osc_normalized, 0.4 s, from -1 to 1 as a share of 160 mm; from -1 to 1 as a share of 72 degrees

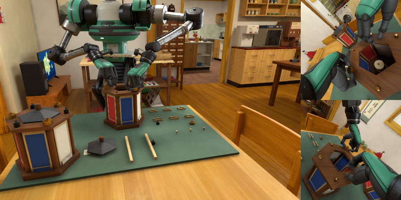R 364 126 213, 14 21 -97, 55 79 25, 15, tips 15 32 124, 24 62 125, 6 62 125, -10 40 66, -21 39 60. L 406 259 196, 2 2 -100, -82 57 -1, 11, tips 17 -28 107, 18 -64 108, 7 -45 63, -11 -43 56, -22 -42 51. Base. Camera 1254 513 468, -92 -20 -34, -21 98 0

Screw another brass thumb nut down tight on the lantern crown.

[0.000, 0.000, 0.000, 0.000, 0.000, 0.000, 0.67, 0.000, 0.000, 0.000, 0.000, 0.000, 0.000, 0.000, 0.000, 0.000, 0.000, 0.000, 0.000, 0.000, 0.000, 0.000, 0.002, 0.006, -0.024, 0.000, 0.000, 0.000, 1.00, 0.000, 0.000, 0.000, 0.000, 0.000, 0.000, 0.000, 0.000, 0.000, 0.000, 0.000, 0.000, 0.000, 0.000, 0.000, 0.000, 0.000, 0.000]
